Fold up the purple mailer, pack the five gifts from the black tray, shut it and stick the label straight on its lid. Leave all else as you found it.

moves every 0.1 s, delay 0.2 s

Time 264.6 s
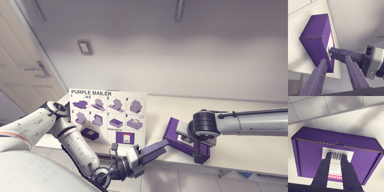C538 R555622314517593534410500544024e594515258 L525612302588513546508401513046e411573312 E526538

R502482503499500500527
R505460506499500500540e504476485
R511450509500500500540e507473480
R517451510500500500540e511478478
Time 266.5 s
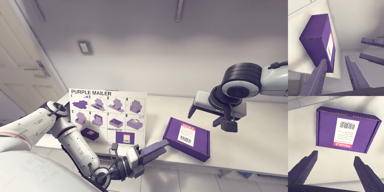C538 R565590320517593534410500544090e600501245 L525612302588513546508401513046e411573312 E526538

done
